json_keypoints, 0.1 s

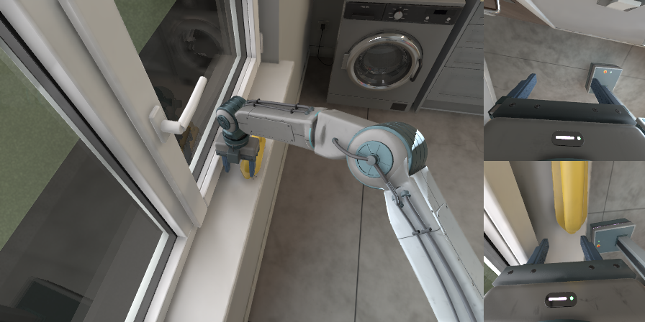R 576 -696 1051, 1 14 -99, -100 9 0, 64. L 527 709 1287, 0 0 -100, 0 -100 0, 110. Camera 416 -251 1788, 18 -53 -83, -98 -18 -10
{"right": {"points": [574.3, -712.4, 1170.0, 617.4, -699.3, 1051.1, 534.1, -691.9, 1051.2]}, "left": {"points": [527.1, 708.8, 1407.3, 526.9, 643.7, 1287.3, 526.9, 773.7, 1287.3]}}

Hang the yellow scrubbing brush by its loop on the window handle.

{"right": {"points": [571.3, -719.9, 1169.6, 614.4, -706.8, 1050.8, 531.2, -699.4, 1050.8]}, "left": {"points": [526.8, 708.8, 1407.2, 526.8, 643.8, 1287.2, 526.8, 773.8, 1287.1]}}
